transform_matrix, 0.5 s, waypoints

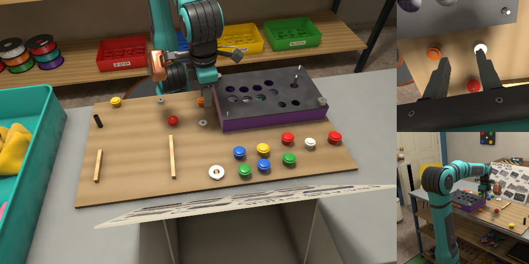R 552 -57 98, -1 1 -100, 97 -25 -1, 37. Camera 1073 -308 610, -61 25 -75, 45 89 -6
matrix: 0.255 0.967 -0.007 0.552 0.967 -0.255 0.009 -0.057 0.007 -0.009 -1.000 0.098; gripper: 0.037

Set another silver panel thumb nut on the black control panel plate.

matrix: -0.189 0.982 0.004 0.577 0.982 0.189 -0.003 -0.081 -0.003 0.004 -1.000 0.068
